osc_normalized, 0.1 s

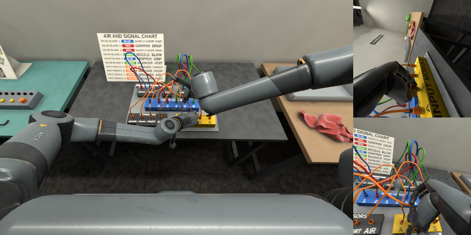R 545 -40 219, 3 36 -93, 91 -39 -12, 0, tips 17 37 107, 24 51 109, 6 45 63, -14 42 56. L 511 -69 89, 66 -4 -75, -16 97 -19, 4, tips 15 -39 122, 25 -59 125, 6 -59 124, -13 -53 121. Base. Head 0 57. Camera 119 0 713, 54 0 -84, 0 -100 0

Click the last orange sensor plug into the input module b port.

[0.000, 0.000, 0.000, 0.000, 0.000, 0.000, 1.00, 0.000, 0.000, 0.000, 0.000, 0.000, 0.000, 0.000, 0.000, 0.000, 0.000, 0.000, 0.000, 0.002, 0.002, 0.003, -0.010, 0.030, 0.005, 1.00, 0.000, 0.000, 0.000, 0.000, 0.000, 0.000, 0.000, 0.000, 0.000, 0.000, 0.000, 0.000, 0.000, 0.000, 0.000, 0.000, 0.000]
